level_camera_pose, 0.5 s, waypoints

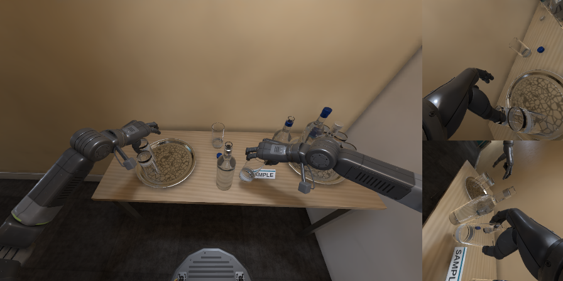R 182 502 357, -10 91 40, -94 -22 27, 56, tips 15 12 125, 25 82 125, 6 83 125, -10 42 57, -22 41 51. L -251 464 422, -8 91 41, -60 29 -75, 90, tips 15 6 124, 24 -100 126, 6 -99 125, -10 -40 66, -21 -39 59. Base. Head 0 47. Camera 699, 0 74 67, 100 0 0
R545625339490591540406478527056t500500500i500500500m500500500r500500500l500500500 L437616355492591541440529425090t500500500i500500500m500500500r500500500l500500500 B500500500 E500500

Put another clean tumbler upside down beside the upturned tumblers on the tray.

R547615354461588526421454540041t505548483i497475495m499473492r499501499 L444608357518588545453547426090l500500499
